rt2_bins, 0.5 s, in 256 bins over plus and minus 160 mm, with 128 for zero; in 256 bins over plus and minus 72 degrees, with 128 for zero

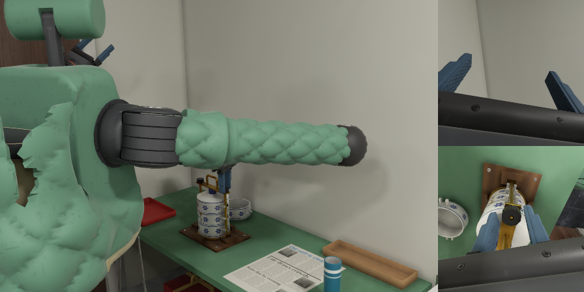R 692 -104 216, 0 0 -100, -100 -2 0, 38. L 655 376 732, 71 -36 60, -20 -93 -32, 110. Camera -752 -838 819, 85 45 -27, 45 -89 -3

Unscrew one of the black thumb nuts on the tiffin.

0 128 128 128 128 128 143 255 128 128 128 128 128 128 0
